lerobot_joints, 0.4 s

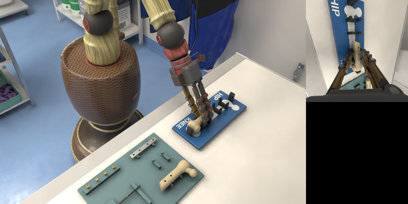R joints 22 9 9 118 18 9 69, 609 -219 57, 54 -17 -82, 78 -25 57, 35. Torso joints 38. Base. Camera 757 -825 730, -34 61 -72, 88 48 0
{"j1.pos": 22.1, "j2.pos": 8.8, "j3.pos": 9.0, "j4.pos": 118.4, "j5.pos": 17.7, "j6.pos": 9.4, "j7.pos": 69.2, "grip.pos": 27, "t1.pos": 38.0, "forward.pos": 0.0, "left.pos": 0.0, "turn_left.pos": 0.0}

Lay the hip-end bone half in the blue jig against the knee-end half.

{"j1.pos": 24.7, "j2.pos": 6.5, "j3.pos": 8.1, "j4.pos": 118.2, "j5.pos": 19.2, "j6.pos": 13.4, "j7.pos": 65.8, "grip.pos": 27, "t1.pos": 38.1, "forward.pos": -0.2, "left.pos": 0.0, "turn_left.pos": 0.0}
